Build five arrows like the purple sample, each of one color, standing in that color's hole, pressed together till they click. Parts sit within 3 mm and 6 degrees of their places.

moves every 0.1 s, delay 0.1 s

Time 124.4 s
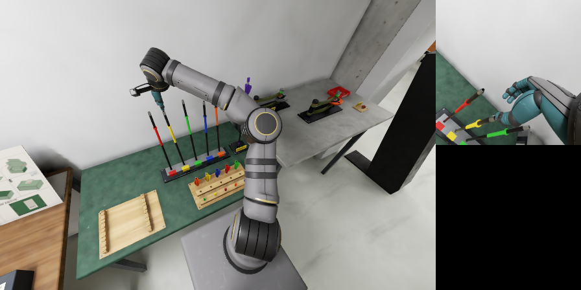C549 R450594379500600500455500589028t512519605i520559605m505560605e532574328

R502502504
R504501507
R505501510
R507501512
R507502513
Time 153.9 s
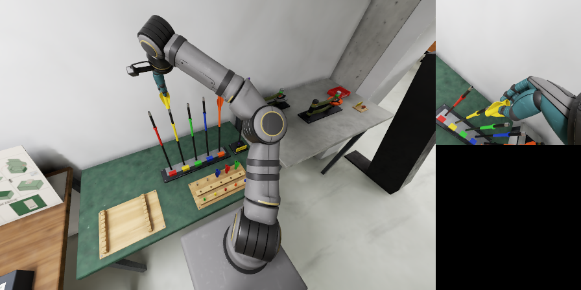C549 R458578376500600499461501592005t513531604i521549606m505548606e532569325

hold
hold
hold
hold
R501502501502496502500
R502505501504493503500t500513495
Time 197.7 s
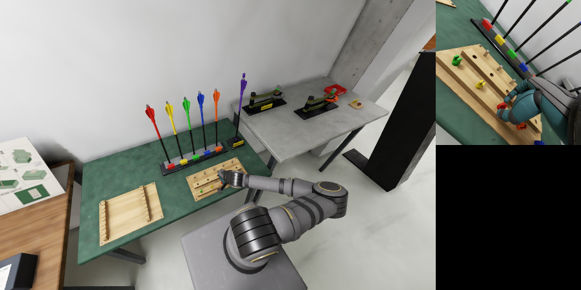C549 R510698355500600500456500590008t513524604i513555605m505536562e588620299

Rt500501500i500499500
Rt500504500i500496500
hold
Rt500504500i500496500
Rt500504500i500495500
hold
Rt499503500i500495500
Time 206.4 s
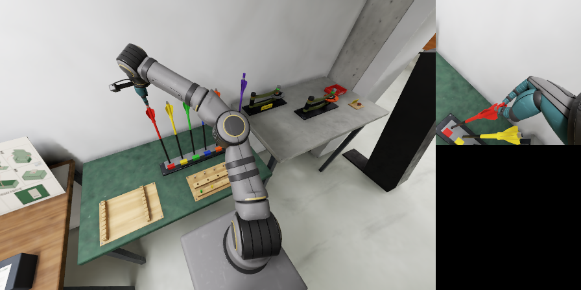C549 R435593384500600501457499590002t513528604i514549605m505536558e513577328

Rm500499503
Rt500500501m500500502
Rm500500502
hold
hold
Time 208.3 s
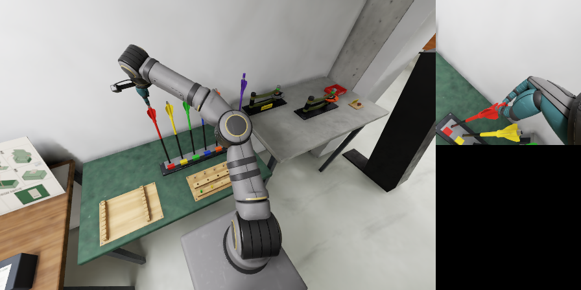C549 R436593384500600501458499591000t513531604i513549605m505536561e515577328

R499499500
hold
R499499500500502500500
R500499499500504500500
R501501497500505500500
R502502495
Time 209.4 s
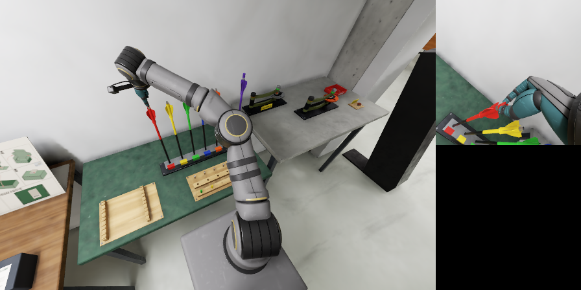C549 R436593382500600501462499593000t513532605i513549606m505536560e514576328

Rt501502499m500500499
Rt500501500i500499500
Rt500499500i500501500m500500501
Rt500499500i500502500m500500501
hold
hold
R501499500
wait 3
R499500502
R498500504
R497500505
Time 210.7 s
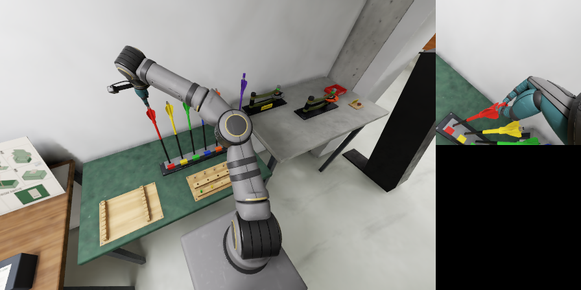C549 R436593382500600501462499593001t513530605i513551606m505536561e514576328

R497499505
hold
hold
Rt500499500i500499500
R501500499m500500501
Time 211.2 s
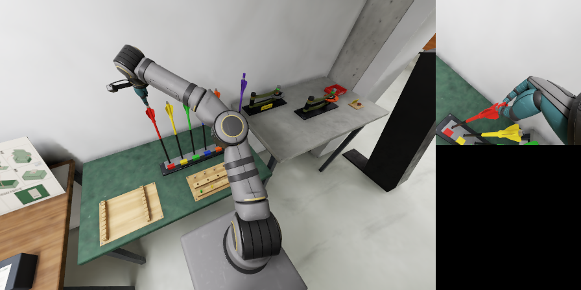C549 R435593384500600501462500593001t513530605i513551606m505536561e512576327

hold
Ri500499500m500500501
hold
hold
R500499502
hold
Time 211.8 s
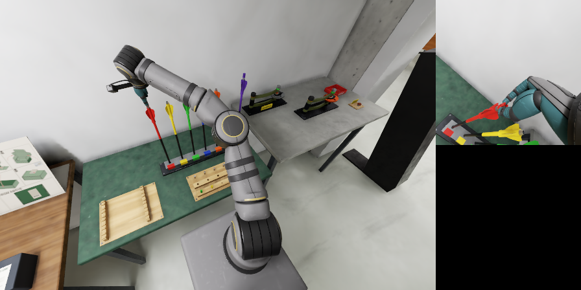C549 R435593383500600501462499593001t512529605i513549606m505536562e512576327

R500500503
R500500501
hold
R501500499
hold
hold
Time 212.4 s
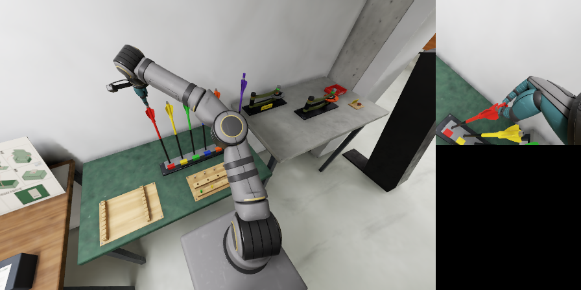C549 R435593384500600501462499593001t512529605i513549606m505536562e512576327

hold
hold
Rt500495500i499505500
Rt500494499i499507499m500500501
R501499500i499505500
Rt501498500i500502500
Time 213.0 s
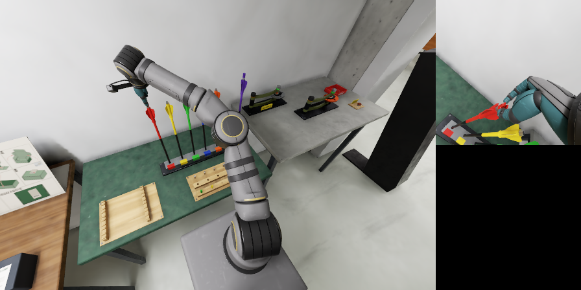C549 R435593383500600501462499593007t512525604i513554605m505536562e512576327

R501499500
Re500503502
hold
hold
hold
hold
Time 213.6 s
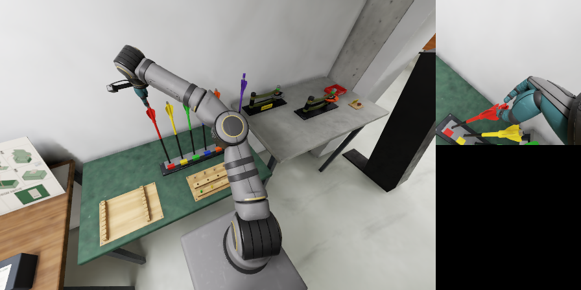C549 R435594383500600501462499593009t513524605i513555605m505536563e512577328

hold
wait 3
R503500501500499500500
R505500502500498500500
hold
hold
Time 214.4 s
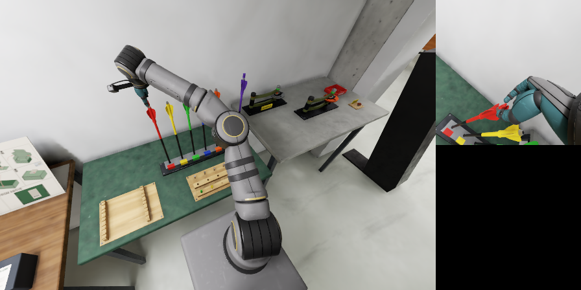C549 R435594384500600501461499592009t513524605i513555605m505536563e513577328

hold
hold
Rt499505500i500495500
hold
Rt500505500i501495500
Rt500505500i501494500
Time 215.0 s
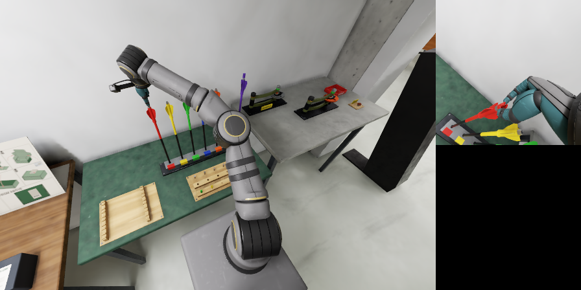C549 R436594384500600501461499592004t512527605i513551606m505536563e514577328

Rt500505500
Rt500502500i500498500
R501500500t500503499i500497499m500500499
Rm500500498
hold
Rm500500498
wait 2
R500500499
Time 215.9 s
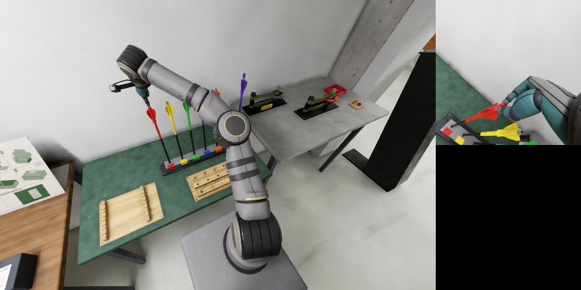C549 R436594384500600501461499592000t512530605i513548606m505536560e514577328

R500501495
R501501494
R501500495
hold
hold
hold
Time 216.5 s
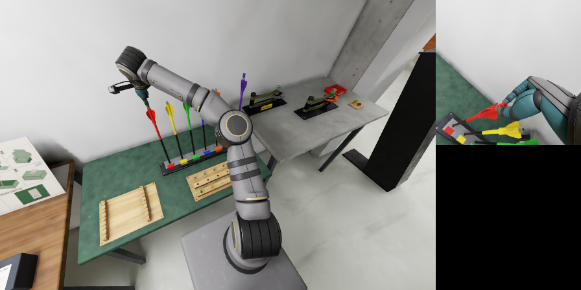C549 R436594382500600501461499592000t512530605i513548606m505536560e515577328

Rt500501499i500499499
Rt500501500i500499500
R501499501t500499500i500501500
Rt500499500i500502500
Rt500499500
hold
Rm500500501
Rt500501500
Rm500500502
Ri500499500
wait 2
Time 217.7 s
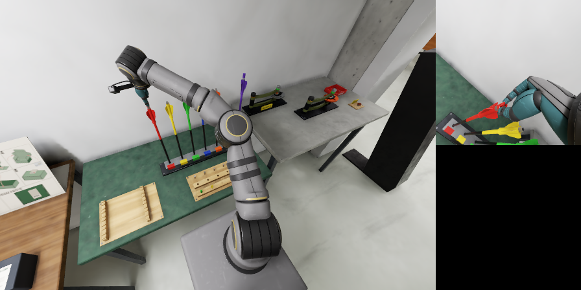C549 R436593382500600501461499592001t512529605i513550606m505536562e515577328

R499500502
R497500504
R497500505
R497499505
hold
hold
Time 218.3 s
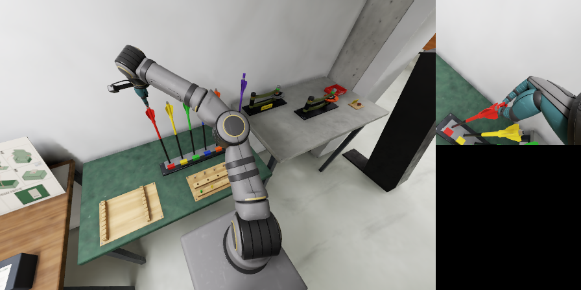C549 R435594383500600501461500592001t512529605i513549606m505536562e513577328

hold
R501500499
hold
hold
hold
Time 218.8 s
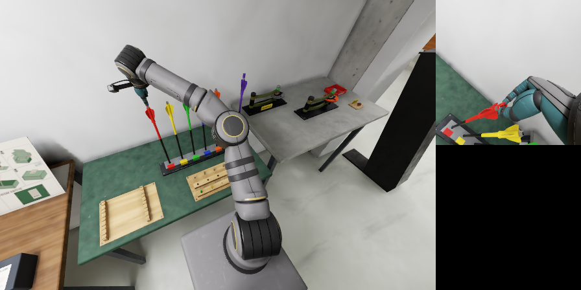C549 R435594384500600501461499592001t512529605i513549606m505536562e512577328

hold
Rt500496500i499505500
Rt500495500
hold
hold
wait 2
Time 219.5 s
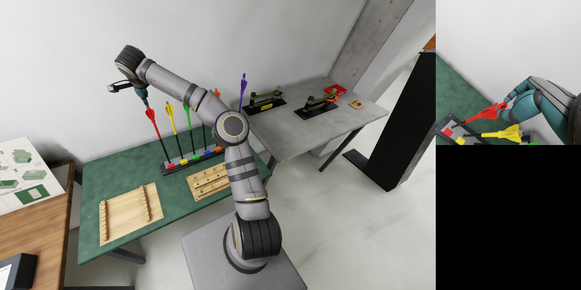C549 R435594383500600501461499592008t512524605i513554606m505536562e513577328

hold
hold
hold
hold
hold
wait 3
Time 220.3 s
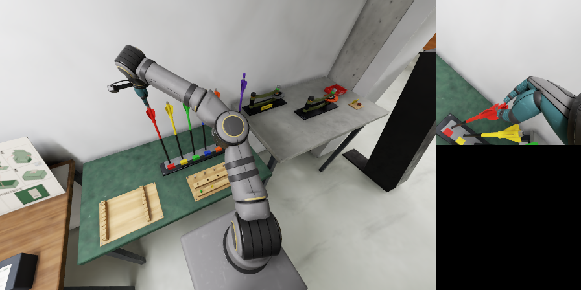C549 R435594383500600501461499592008t512524605i513554606m505536562e513577328

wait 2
R502499501t501507500i501494500
R504500502
Ri501493500
Rt500506500i501493500
Rt500503499i501496499
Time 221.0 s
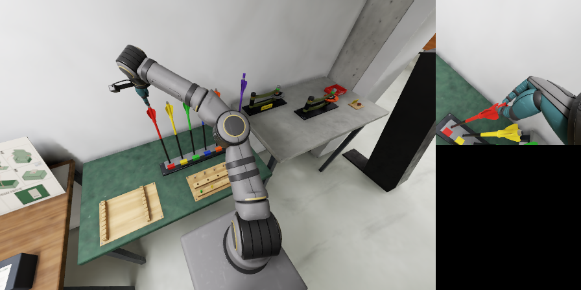C549 R436594384500600501461499592000t513530605i513549606m505536562e513577328

Rt500504498m500500499
Rt500503498i500497498m500500498
hold
Rm500500498
hold
R501500497
R502501494
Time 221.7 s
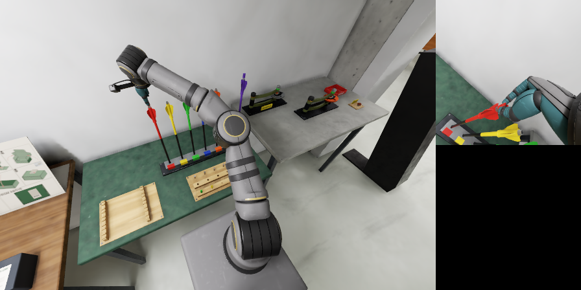C549 R436594384500600501461499592000t513530604i513548605m506537559e513577328

R502500494
hold
hold
R500499500
hold
hold
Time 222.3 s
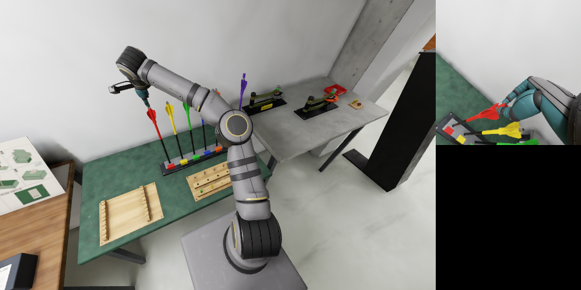C549 R436594382500600501461499592000t513529604i513548605m506537559e515576328

R501500500
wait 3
Rt500502500i500499500
R500499500t500499500i500499500
Ri500501500
hold
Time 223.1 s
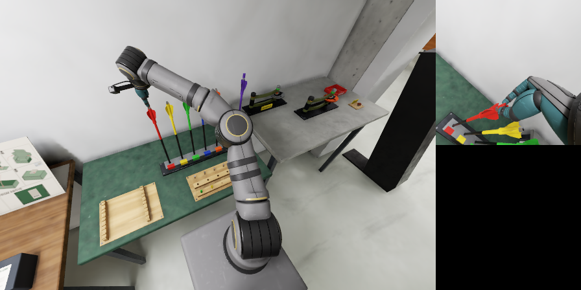C549 R436594382500600501461499592001t513529605i513548606m506537559e515576328

hold
hold
R498499502
R496499504
R495499506
R496500506
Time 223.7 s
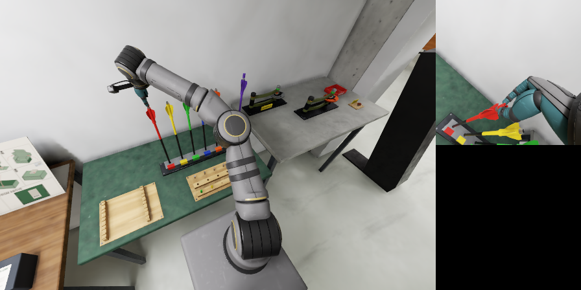C549 R435593383500600501461500592002t513528604i513549606m506537559e514576328

Rt500501500
hold
R501499500
R502499499
Ri500499500
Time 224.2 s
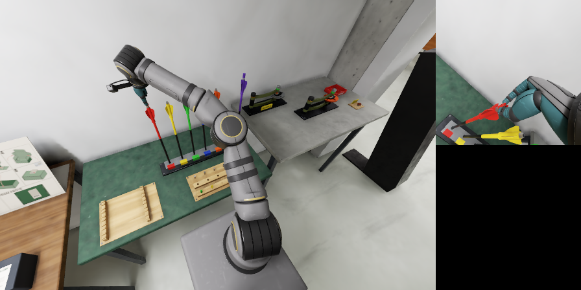C549 R434594384500600501461500592001t513529605i513549606m506537559e511577328

hold
hold
hold
Rt500501500
R500500499
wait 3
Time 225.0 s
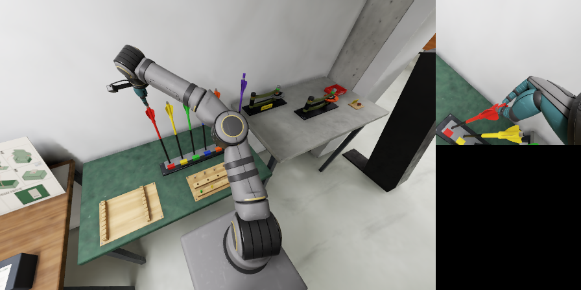C549 R434593383500600501461499592001t513529605i513548606m506536559e512577328

Rt500499499i500502499
Rt500495499i499507499m500500501
Rt500494499i499508499m500500502
Rt500496500i499505500
Rm500500502
hold
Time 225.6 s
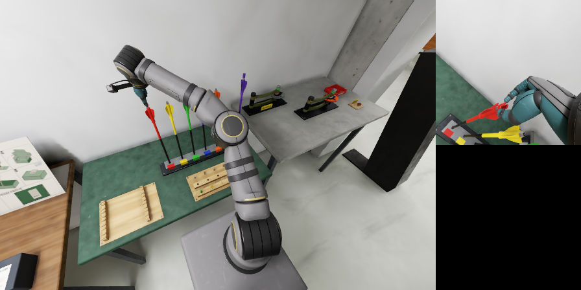C549 R434594383500600501461499592009t513524604i513555605m506536561e512577328

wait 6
R501493500
R502487498
R508479486500499500500e506493497
R515475471
R524481455
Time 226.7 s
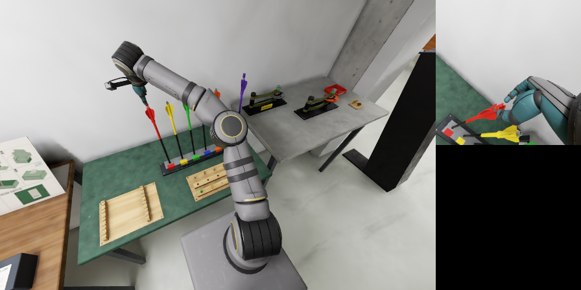C549 R435590382500600501460500592009t513524604i513555605m506536562e512576327

R530493446e551486497
R535514449e559494499
R538532459499499500500e559504502
R537548476e555513504
R535558491e549520505
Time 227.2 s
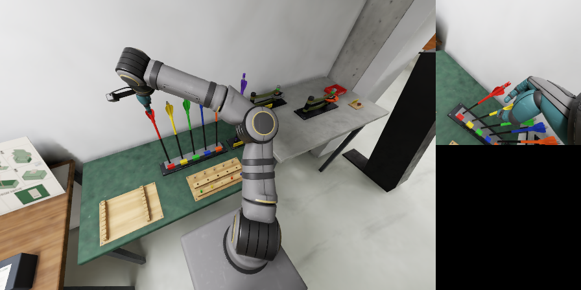C549 R445588365500600502460499591009t513524604i513555605m506536562e531571326

R532563502e543524505
R530566507e538526504
R528566508e535526502
R527567508e532526500
R526567507500499500500e529526499
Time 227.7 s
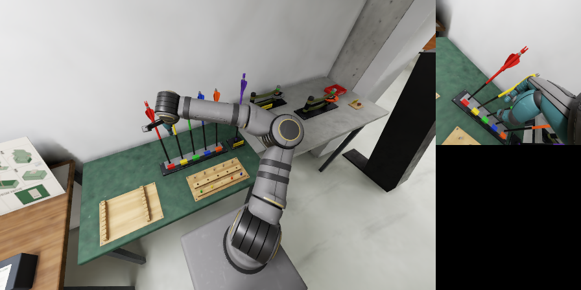C549 R459615363500600501459499591009t513524604i513555605m506536562e549581328

R525568506e526525498
R524568505e523525498
R522568503499499500500e520525498
R522568502e518525498
R522568500e515526498
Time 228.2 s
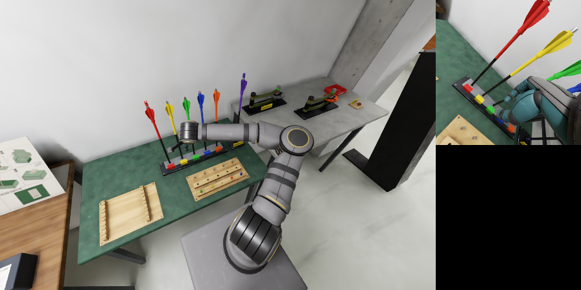C549 R469643365500600501458499591009t513524604i513555605m506536562e560591328

R523568497e515526497
R525567493500499500500e518527494
R529563486e520526490
R534558479e525524484
R539548469e530520476
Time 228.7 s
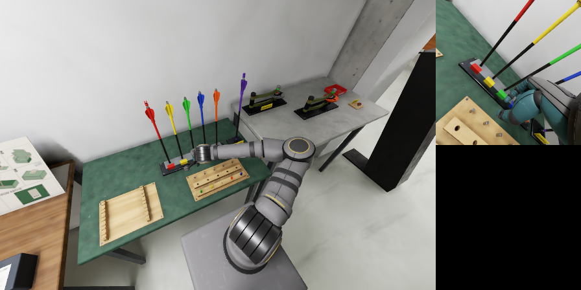C549 R478668364500600500457500590009t513524604i513555605m506536562e567602326

R542541463
R537542463500499500500
R530547470
R518542481
R509531491
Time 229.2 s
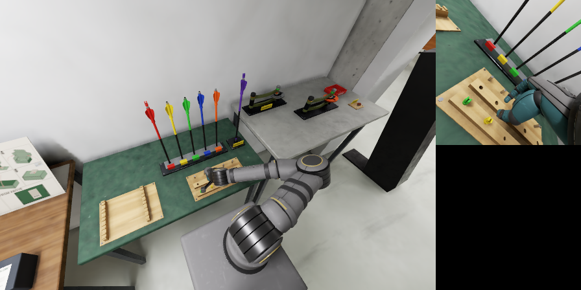C549 R494690351500600501456499590009t513524604i513555605m506536562e578610316

R503517497
hold
hold
hold
hold
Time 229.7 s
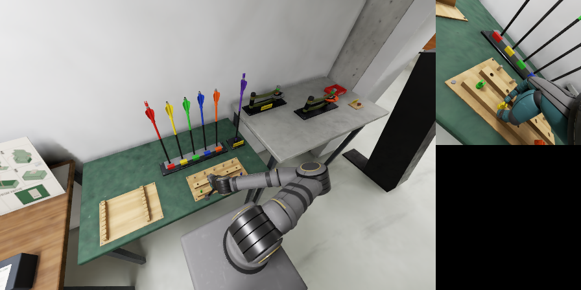C549 R497698348500600500456500590009t513524604i513555605m506536562e579615314

Rt500504500i500497500
hold
Ri500496500
Rt500503500i500496500
Rt500503500
Rt500503500i501496500
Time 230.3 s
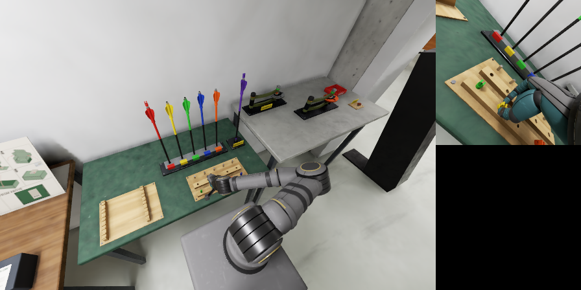C549 R497698348500600500456500590003t513528604i513551605m506536562e579615314

Rt500503500i501496500
Rt500503500
Rt500501500i500499500
Rt500503499i500497499m500500499
R500498501m500500498
R500493501t500504499i500495499m500500497
R500485500
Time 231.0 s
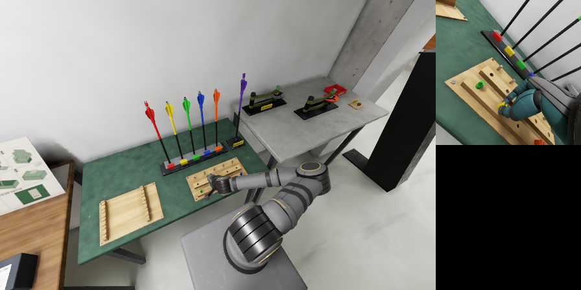C549 R497698348500600500456500590000t513531604i513548605m506537561e579615314

R500477500m500500498
R497466504m500500498
R493454510
R485450521
R476455533
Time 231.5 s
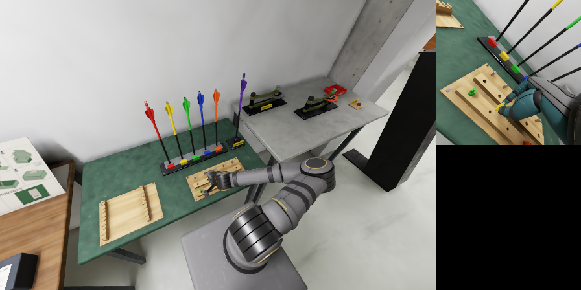C549 R496690349500600500456500590000t513530604i513547606m506537558e580608314

R469459540
R467458542e473483524
R469451535e476481518
R474444527500500500500e480478511
R478438518e484475505
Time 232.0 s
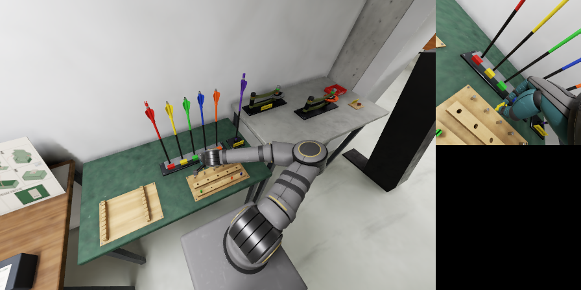C549 R485670363500600500456500590000t513530604i513547606m506537558e571597321

R482435512e488475500
R484433507e490476498
R485433504e489478498
R486433501e489479498
R486433500e487479498
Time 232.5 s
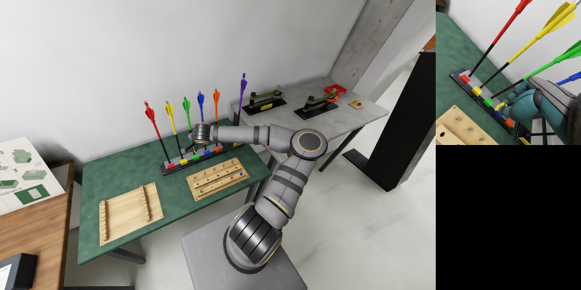C549 R477643369500600500456500590000t513530604i513547606m506537558e565587322

R486433499e485479499
R485433499e483480500
R485433498e480480500
R485433498e478479500
R484433499e475479499
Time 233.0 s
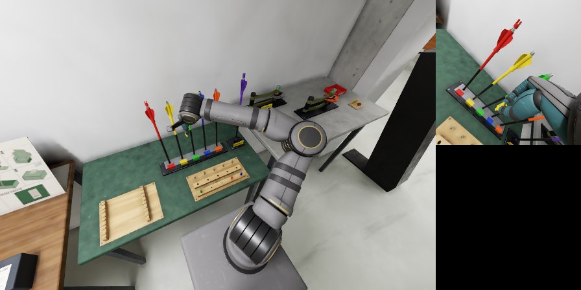C549 R471616368500600500456500590000t513530604i513547606m506537558e559579322

R483434501e470478500
R479440511e463481503
R474451525e455486507
R471468540e448494512
R469485552e445503515
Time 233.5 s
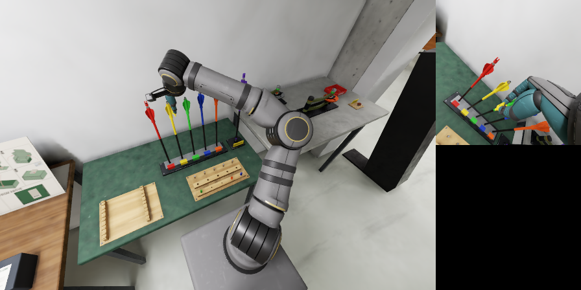C549 R463590371500600500456500590000t513530604i513547606m506537558e546571323

R474498551e450509514
R480504542
R488505528
hold
hold
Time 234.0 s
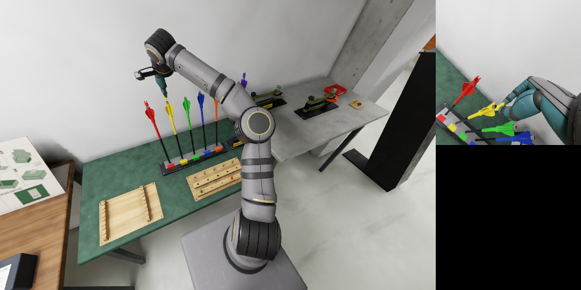C549 R453587388500600499456501590000t513530604i513547606m506537558e527573327

hold
hold
R500504502501494501500
R500508504502489502500
R501511504502489502500
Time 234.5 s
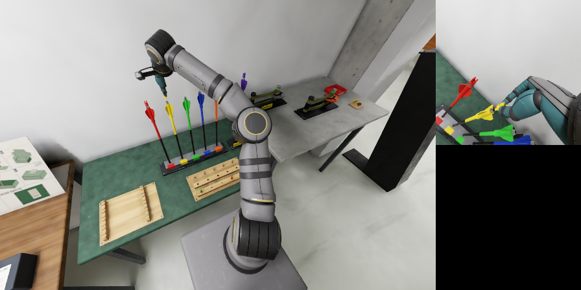C549 R453587390500600500455500589000t513530604i513547606m506537558e526573328

R501511503
R500509501
R500509500
R500508500
R501507501499500500500
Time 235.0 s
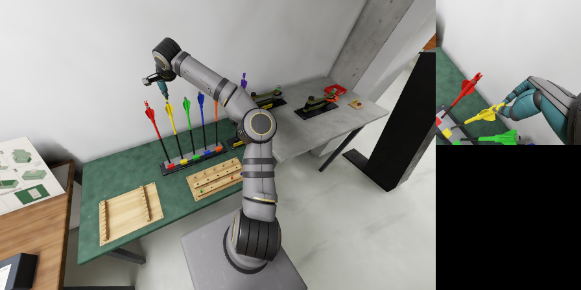C549 R453592391498600502447497585000t513530604i513547606m506537558e530576329

R500506501
R500506501
hold
hold
R500501501
R500499501
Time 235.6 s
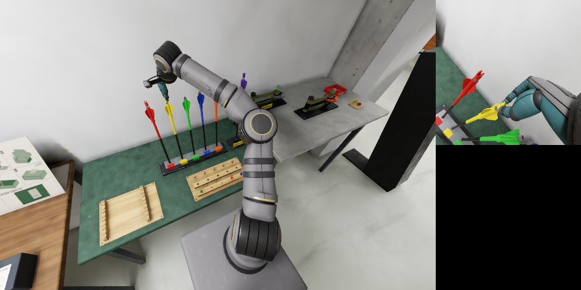C549 R452593391498600501447498585000t513530604i513547606m506537558e530576330

R500498501500503500500
R501499501500507500500
R501499500500510500500
R501499500500510500500
R500500500500507500500e497499500
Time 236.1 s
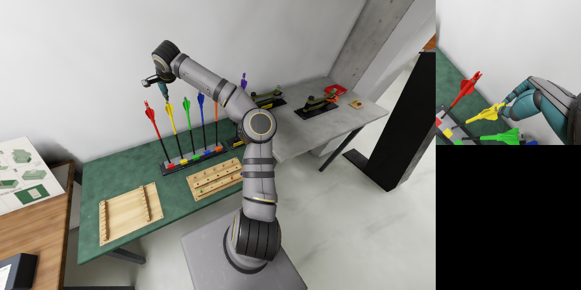C549 R453593391498600501452498588000t512530604i513547606m506537558e530575329

R500501500
R500502500t502504499
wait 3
Rt500502499i500498499
R500500501t499500500i500501500
Rt500499500
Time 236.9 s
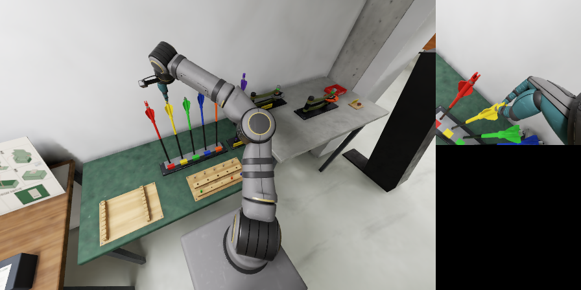C549 R452593391498600502457498590000t513530604i513547606m506537558e529575329

Rt500499500i500501500
Ri500501500
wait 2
R499499501
R498499502
R497500504
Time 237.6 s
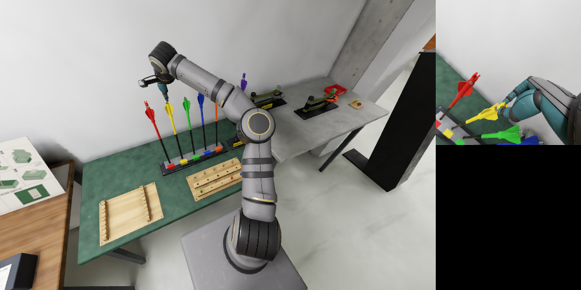C549 R452593391498600501457498590001t513529604i513549606m506537558e529575329

R497500505
hold
hold
R501500500
R502500499
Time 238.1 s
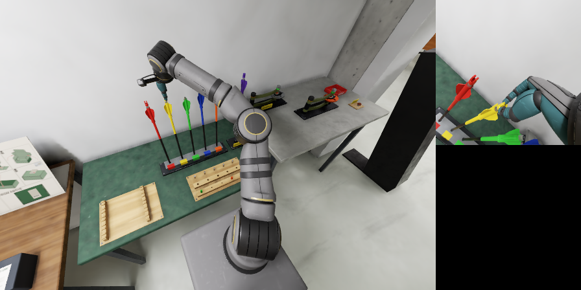C549 R451593392498600501457498590001t513529604i513549606m506537558e527575329

hold
hold
hold
Rt500497500i499503500
Rt500494500i499506500m500500502
hold
